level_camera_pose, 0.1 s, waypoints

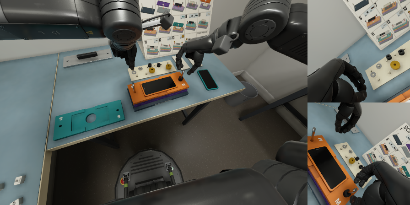R 136 281 311, 0 100 0, -70 0 71, 28, tips 15 26 125, 24 68 126, 7 69 125, -10 41 61, -22 40 55. L -77 279 326, -1 100 0, 34 0 -94, 13, tips 16 -32 125, 23 -59 125, 6 -60 125, -10 -41 58, -22 -42 52. Base. Camera 402, 4 87 49, 100 -4 0
R534570328500600500430500571028t500500500i500500500m500500500r500500500l500500500 L481570331499600500534500406013t500500500i500500500m500500500r500500500l500500500 B500500500

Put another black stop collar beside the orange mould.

R534563329500600500440500580047t500488500i500512500m500512500r500500502l500500502 L482568325500600500518500402000t500492498i499503499m500505498r500501501l501501501
